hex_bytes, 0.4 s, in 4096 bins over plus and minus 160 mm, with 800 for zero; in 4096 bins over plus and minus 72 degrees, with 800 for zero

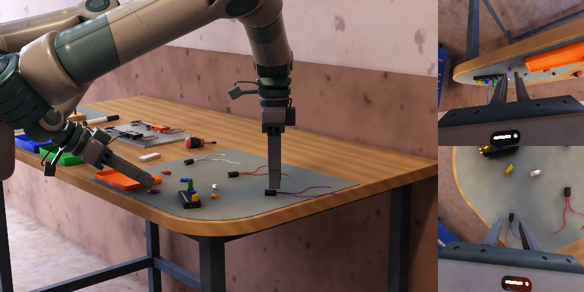R 110 454 1524, 0 100 0, 11 0 99, 46. L -173 455 1554, 76 58 29, -35 0 94, 20. Camera 1333, -1 24 97, 100 3 0

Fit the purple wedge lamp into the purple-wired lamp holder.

7F97FF861800800800D678207FE8468037F57FEE44
